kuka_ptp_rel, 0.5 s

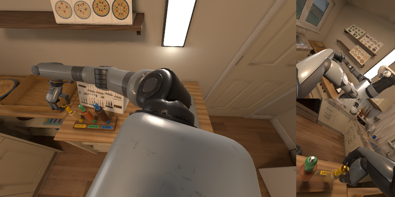R joints 56 34 -34 43 89 -79 -78, 679 -242 273, 0 0 -100, 14 99 0, 33, tips 17 22 123, 26 72 125, 6 72 125, -13 40 66. L joints 16 60 68 114 -38 102 -105, 169 294 835, -27 -93 -24, -96 28 -1, 96, tips 17 13 122, 29 -106 123, 6 -107 125, -18 -107 121. Torso joints 869. Base. Head -71 54. Camera 74 -69 834, 19 -56 -81, -95 -32 0

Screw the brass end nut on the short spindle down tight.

R: PTP_REL {A1 -2.02, A2 1.16, A3 0.50, A4 3.99, A5 -0.81, A6 2.41, A7 4.76}
R: GRIP(7.2)
R: SET_thumb({thumb_x 0.0, thumb_y 7.6, thumb_z 0.0})
R: SET_index({index_x -1.0, index_y -10.2, index_z 0.1})
R: SET_middle({middle_x 0.0, middle_y -9.0, middle_z 0.1})
L: PTP_REL {A1 0.02, A2 0.06, A3 0.02, A4 0.11, A5 0.04, A6 -0.10, A7 0.10}
